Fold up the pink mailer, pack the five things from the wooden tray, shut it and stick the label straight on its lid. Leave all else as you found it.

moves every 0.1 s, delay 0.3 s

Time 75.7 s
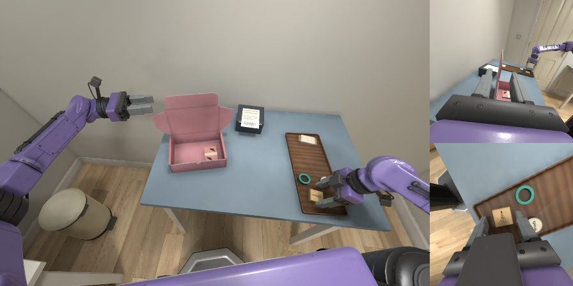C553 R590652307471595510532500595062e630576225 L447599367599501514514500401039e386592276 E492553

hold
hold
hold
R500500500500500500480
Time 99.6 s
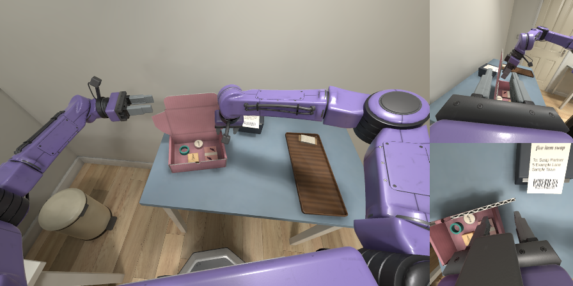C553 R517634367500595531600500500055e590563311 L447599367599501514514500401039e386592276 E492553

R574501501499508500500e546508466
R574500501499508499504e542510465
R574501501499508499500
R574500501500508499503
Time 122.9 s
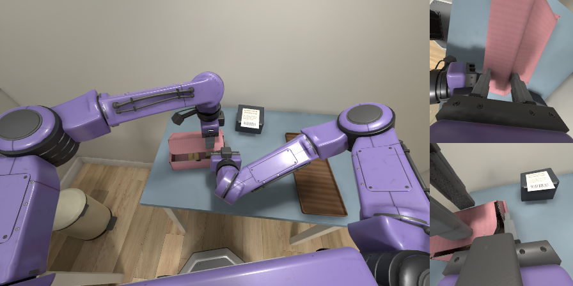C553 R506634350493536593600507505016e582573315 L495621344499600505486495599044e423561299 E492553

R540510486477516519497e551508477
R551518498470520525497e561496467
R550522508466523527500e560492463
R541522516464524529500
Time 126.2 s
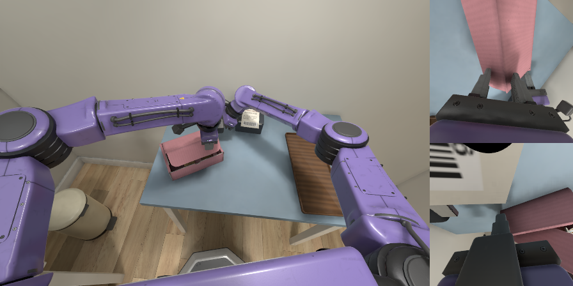C553 R498651379444583495510501401000e576587316 L494626347497597525490475596045e420562299 E492553

L500516499510500501500
L500515496513500501500
L500514494513500501500
L500514493513500501500
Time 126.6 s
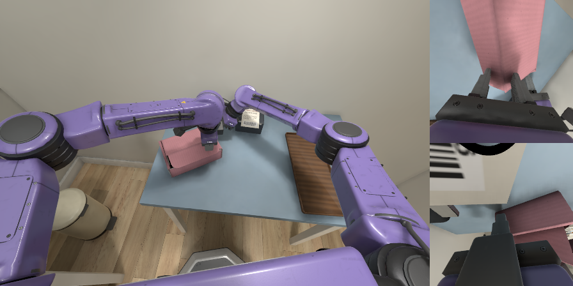C553 R498651379444583495510501401000e576587316 L494631349496596527490472596045e420564299 E492553

L500513492509501501500e498504500
L501510491497501500500e500508501
L501508490483500499509
L501507490475500498500
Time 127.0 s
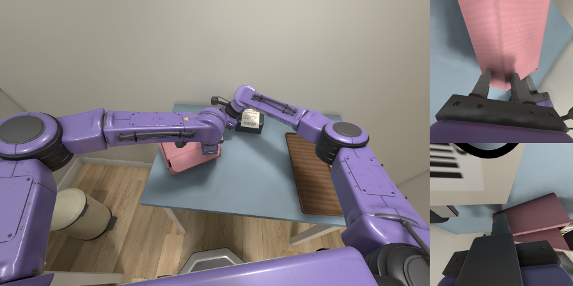C553 R498651379444583495511501401000e576587316 L494635347495591541490459591044e419564299 E492553

L502508490474500497509
L502509490476500497500
L502510491479500497500
L501511493485500498500e506513502
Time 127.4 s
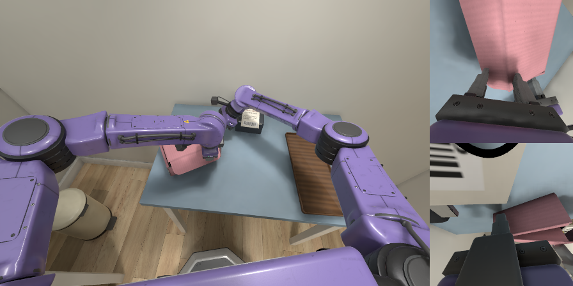C553 R498651379444583495511501401000e576587315 L494638344496597526490474596062e421567299 E492553

L500512495491500499500e505513502
L500510498
L500510499
L500509499498500500500
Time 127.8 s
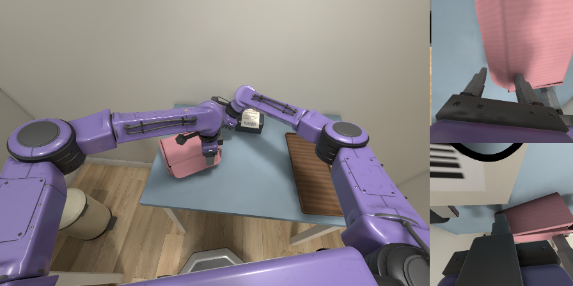C553 R498651379444583495511501401000e576587315 L495641341499600504489495599062e423570300 E492553

hold
hold
hold
hold
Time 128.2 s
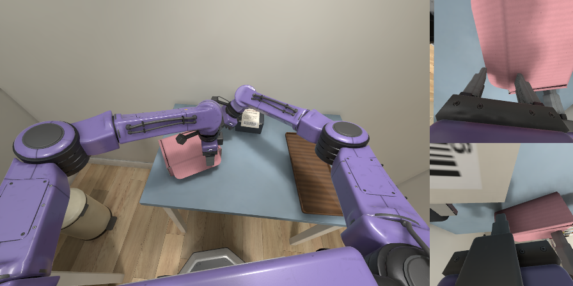C553 R498650379444583495510501401000e576587316 L495642342500600504489496599062e423571300 E492553

hold
hold
hold
R503490502 L500500498
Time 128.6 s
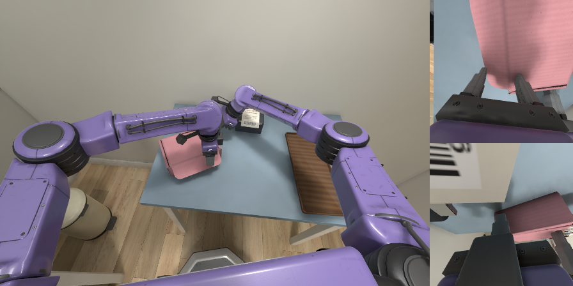C553 R498650379444583495510501401000e576587316 L495642342500600504489496599062e423571300 E492553

R507477502 L499490497498499500500
R512462503500499500500 L496478494503497501500
R514454500502495500500 L491468492509493502507e487475495
R514458495507483499500 L486466489515490503500e479470491
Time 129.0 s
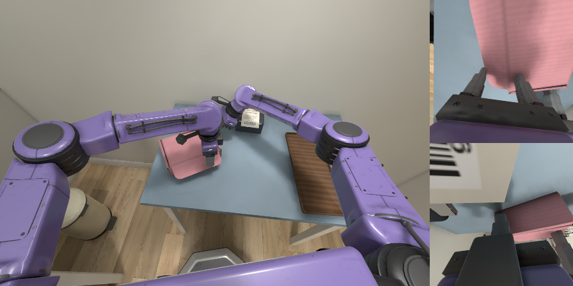C553 R498649379444583495510501401000e577585316 L495641341499600503489497599062e423570300 E492553

R511469489513470498511 L482471488519487504514e481469490
R508482487517460498500 L482478489519487504500e484471490
R505492485518455497511 L484484492516489504500
R505497485519453497500e496501501 L490489495
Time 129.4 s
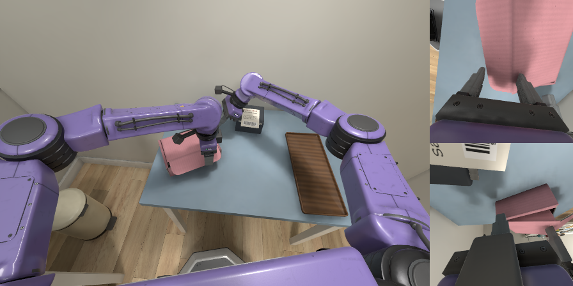C553 R502636379445583493520505402000e581579315 L492633339497599513482486597079e417562298 E492553

R505500484519453497510e496505501
R506503485519453497500 L498498498
R507506486519454497512
R508509486519454498500
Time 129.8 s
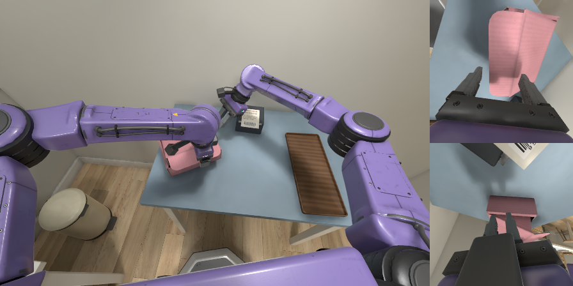C553 R504633374454587486564522426031e581579315 L487627336491595529472470591080e414556295 E492553

R509511487519454498512e507506497
R510513487520453497500e508509497 L500500500
R511515488519454497520e509511496
R510514490517460497500e509510496
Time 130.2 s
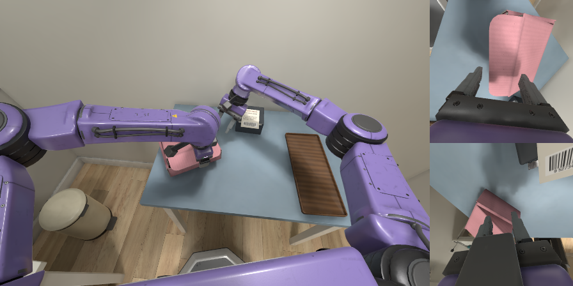C553 R507635369464592484591531473055e582581315 L487628336490595529472469591080e414556295 E492553

R508512493513469498500
R505508495508481499500
hold
hold
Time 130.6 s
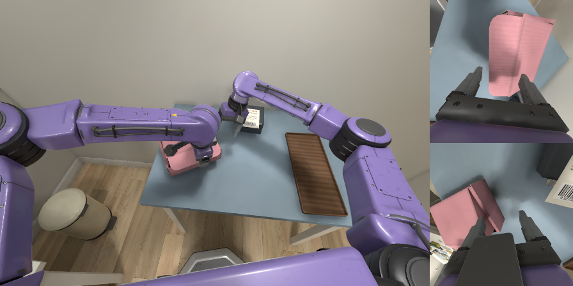C553 R510639366474596488592528526075e585583314 L487627336490595529472469591080e414556295 E492553

R500500500500499500500
hold
hold
hold
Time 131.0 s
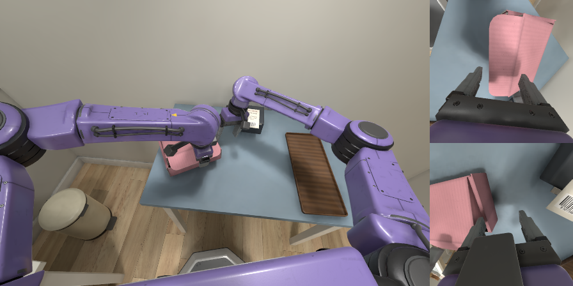C553 R511641365476597490589526538075e585584313 L487627336490595529472469591080e414556295 E492553

R500505498 L502503502500498500505
R500510497 L503507505499496499512
R500513498 L505512509498493499500
R500512499 L505514511498492499500
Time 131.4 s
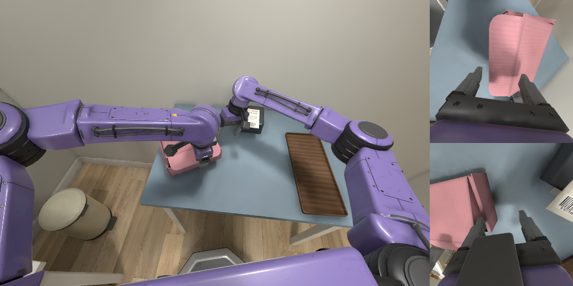C553 R511641365476597490589526538075e585584313 L487627336490595529472469591085e415556295 E492553

R500509500 L503512514498493499500
R500506500 L500508515
R500504500 L497500516497498498500
L495494516495499498500
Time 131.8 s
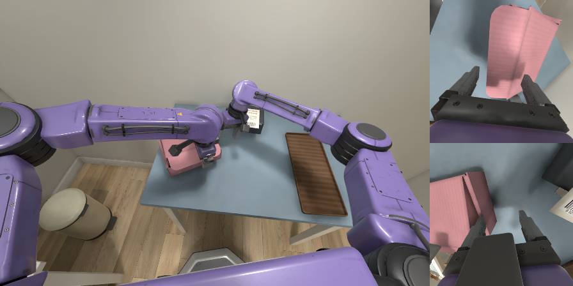C553 R511645364476597490589526538075e585585313 L488631339489596526464472589092e418557297 E492553

L494491516495499498500e497505500
L494492515
L493496516
L493500516
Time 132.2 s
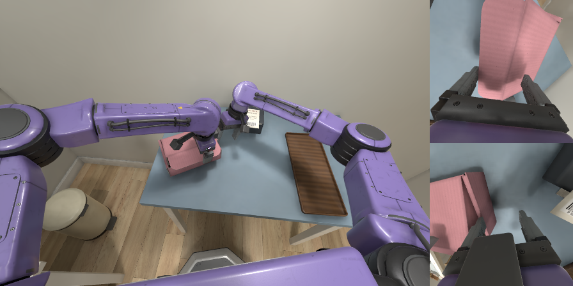C553 R511645365475596490588527538075e585586313 L487630344490597522462476589092e419559298 E492553

L492504517
L492507518
L492509519
L492510519
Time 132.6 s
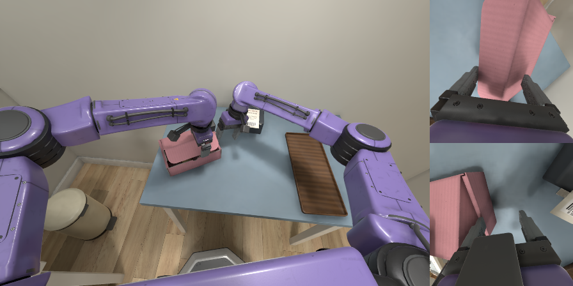C553 R511645365475596490588527538075e585586313 L485630349491598520462478590092e418560298 E492553

L492509520e502510502
L492508519e502510502
L494505515e501507501
L497503508e501505501
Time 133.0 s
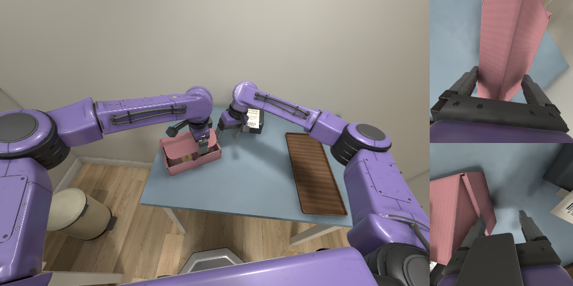C553 R511645365475596490588527538076e585586313 L483632355491598520462478590093e419563299 E492553

L501499498
L504495490
L507490483502500501500
L509485478503500501500
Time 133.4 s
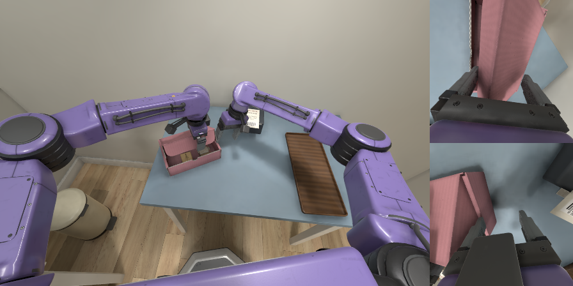C553 R511645365475596490588527538075e585586313 L482634358491598520462478590092e419565299 E492553

L510482476504500502500
L510479476504500502492e499481496
L509477481501500500500e498484496
L506476487496500498460e498489497
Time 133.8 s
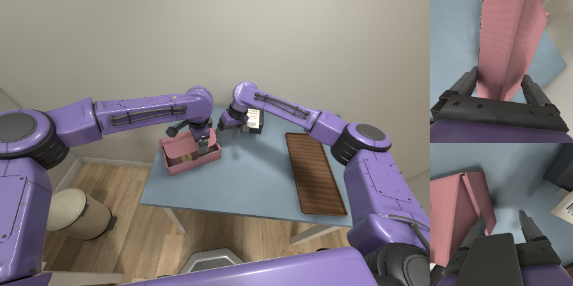C553 R511645365475596490588527538076e585586313 L484629351490597523462475589092e418560298 E492553

L502479496492500497500
L500484501490500496500
L498491504492500497500
hold
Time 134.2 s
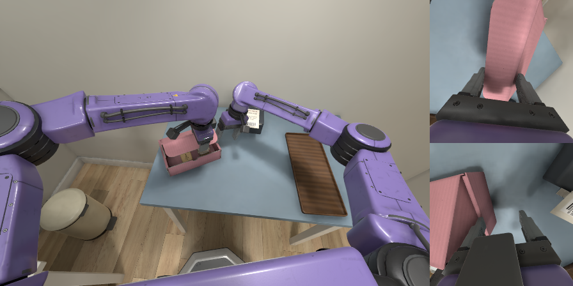C553 R511645365475596490588527538076e585586313 L486622346490597522462476589061e418556297 E492553

R500503500500500499500
hold
hold
hold
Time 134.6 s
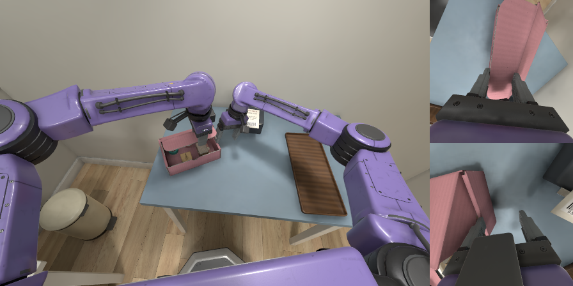C553 R511645365475596490589527538076e585586313 L486619347493599515462483591048e418555297 E492553

R501505500 L500502501500499500522
R501507500 L500501500499499500500
R501508500 L500495500496500498500
L500489501492501497482
L498490504489501495500
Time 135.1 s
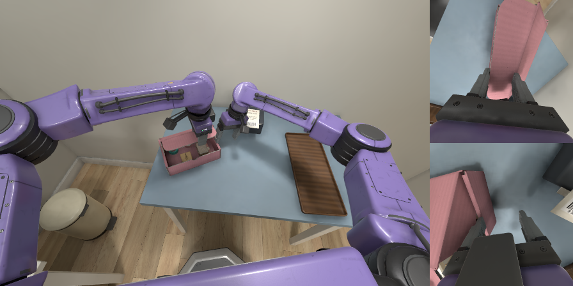C553 R511645365475596491589527538076e586586313 L486619347493599515461483591062e418555297 E492553

L497497506487501494486
L497505506489500495500
L498511504
L498514503
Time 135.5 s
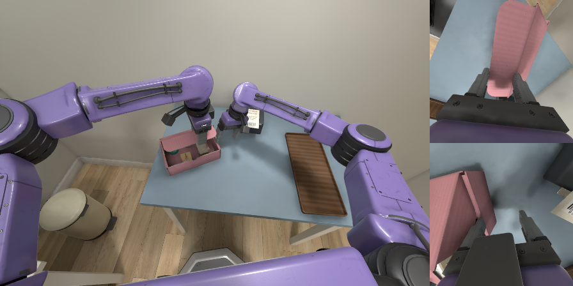C553 R511645365474596490588528538076e586586313 L486616347497600507462492592045e418556297 E492553

L498517504500500501500e500510502
L498516505508500504500e496506500
L497518506516500507500
R501508501 L497519508519499508500
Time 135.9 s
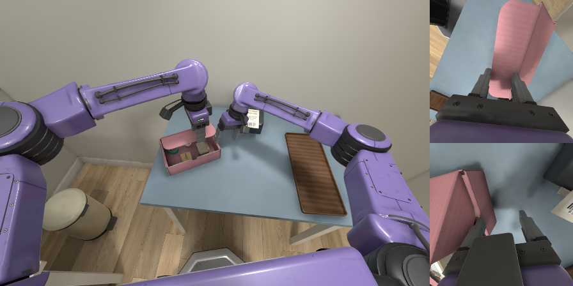C553 R511645366474596491589528537076e586586314 L486617348500600500462500592045e419558298 E492553

L498517508518499507500
L498516508515499506500
L498516508510500504500
L497518510
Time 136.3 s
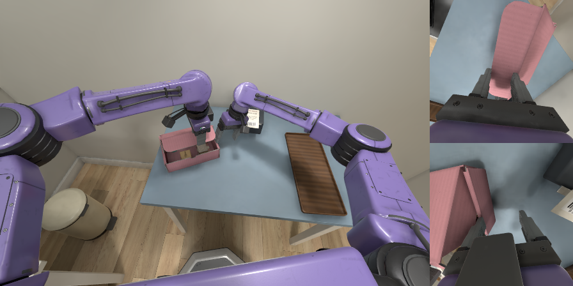C553 R511645365474596491589528537076e586586313 L485622348493599515462483591044e418557297 E492553

L496520511501500501500
L497519509498500500500e500515503
L498518507497500499500e500515503
L499513506
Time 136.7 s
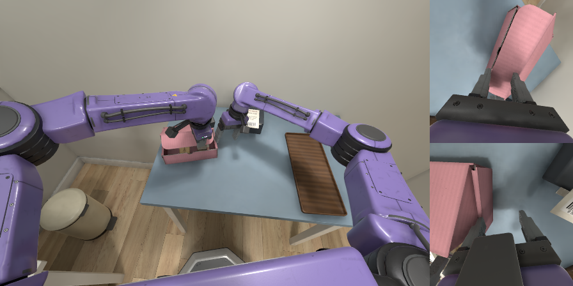C553 R511645366474596491589527537075e586586314 L485626350489596526463472589044e418557298 E492553

L500509505
hold
hold
hold
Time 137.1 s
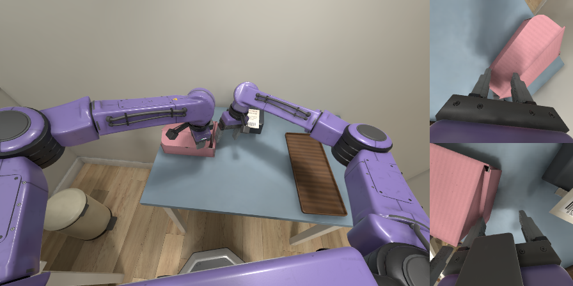C553 R511645366474596491589527537075e586586313 L484630351489597524463474589044e418561298 E492553

L501496501
R501505498 L501488499500502499500
R504495498e501498500 L501482499500508499500
R508482498499501498500e506493499 L501481499499515500500
R509470502495511499500e504487501 L501487501498521500500
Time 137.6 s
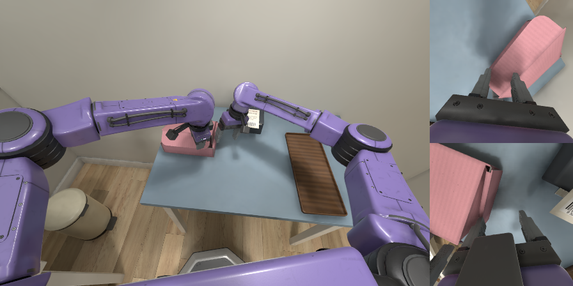C553 R511645365474596491589527537075e586586313 L484630351489597523463474589045e418560298 E492553

R507462508490522502488e502483502 L501493504498525500500
R501469514485534504500e496484504 L501498506497527500500
R495478519482540506485e490491506 L501501508497527499500
R490487522480544506500e487496505 L501502507498523499500
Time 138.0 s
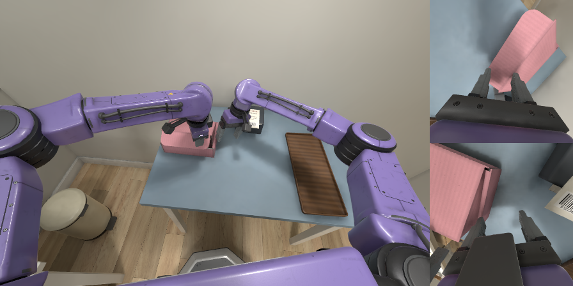C553 R513639365474596490591528531075e588583313 L484624350494597524478476594045e415560296 E492553

R488491523479546506485 L501501506499518499500
R487493523479546507500 L501501503499511500500
R486494524480546507487
R484497525480546507500e489501503 L501500500500502500500
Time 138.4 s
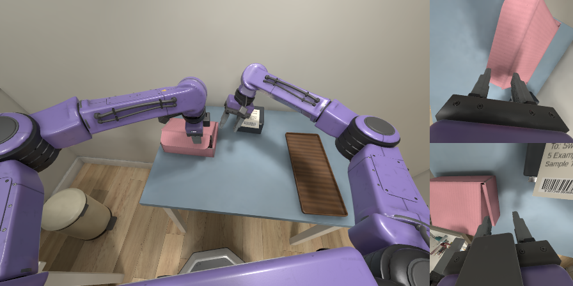C553 R512632371463592485592535484036e584580314 L485624353501598521505479598045e413564296 E492553

R483499527480546506490e488504502
R480504528480546506500
R477508529480547506497
R475511530481547506500
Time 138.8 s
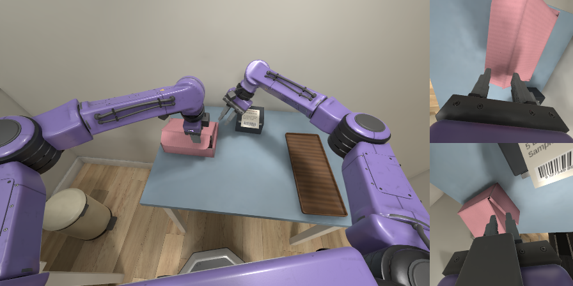C553 R507631379449585487568531433011e580580315 L485624353502598521512479597045e413564296 E492553

R475513530481546506495
R478512527484539506500
R482510521487531505500e483506502
R489506513492520503500e490506501
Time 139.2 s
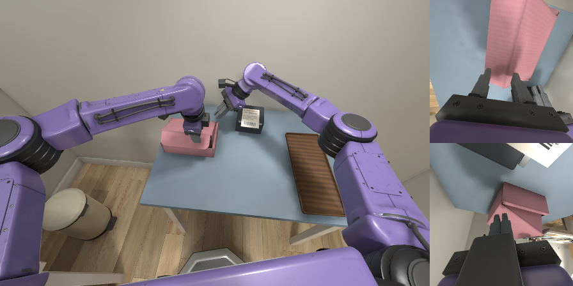C553 R500633388439579498523515404000e573581317 L485624353502598521512479597045e413564296 E492553

R494504507e495504499
L500500500
hold
R500500500
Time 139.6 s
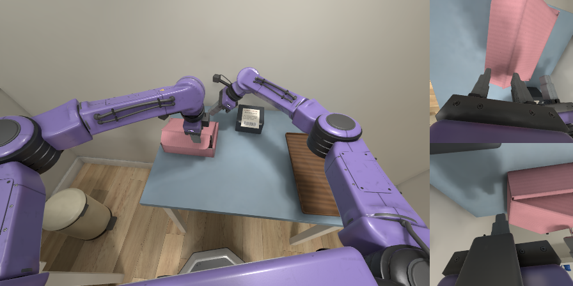C553 R494636394436577507489501401000e569583317 L485624353502598521512479597045e413564296 E492553

hold
R500505500 L500502500501500500500
R499515500 L500505499504500500500
R498528499 L500508499507501499500
R497538497 L500511499511501499500
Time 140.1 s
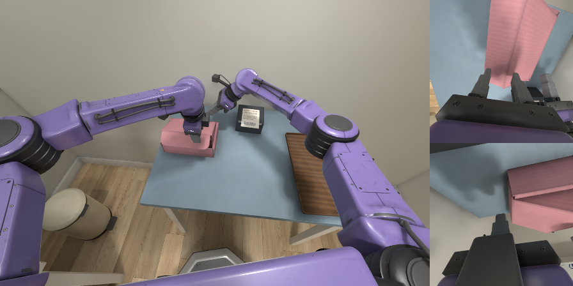C553 R494636395436577508487500401000e569583317 L485624353502598521512479597045e413564296 E492553

R497538495 L500512499512501498500e488509496
R497528492 L500511499510500498500e489508496
R498517492 L500509501510500498500e491509497
R499507494 L501507504512500499500
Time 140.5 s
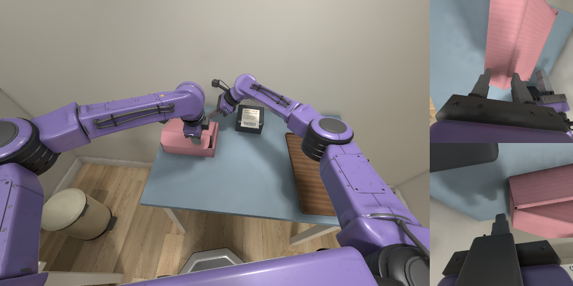C553 R493645394436577508488500401000e566587317 L485627353503596529512471595045e410566295 E492553

L502506507513500499500
R500501499500501500500 L501504509512500499500
L501502510508500499500
R500500500 L501500512
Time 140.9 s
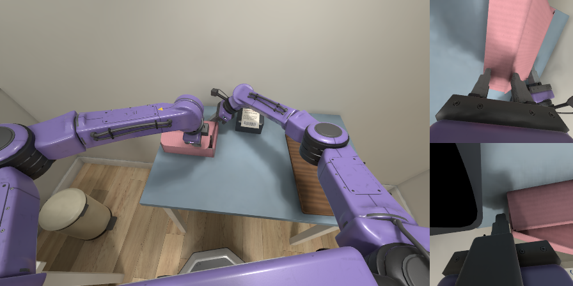C553 R492651392436577508488500401000e567589316 L485630354505591541512459590045e408568295 E492553

L501500513497500500500
L502500515490500501500
L502501515484500502500e522503509
L502502515483500502500
